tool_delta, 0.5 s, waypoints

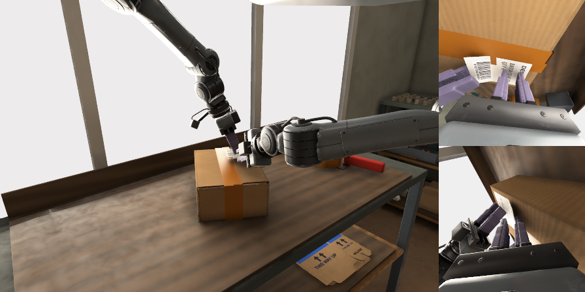R 59 327 791, -34 51 79, 5 85 -53, 16. L 45 334 872, 38 93 4, -10 0 99, 19. Base. Camera 1325, -1 35 94, 100 3 0

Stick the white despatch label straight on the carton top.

R515504438500500500501 L500499500500500500501 B500500500
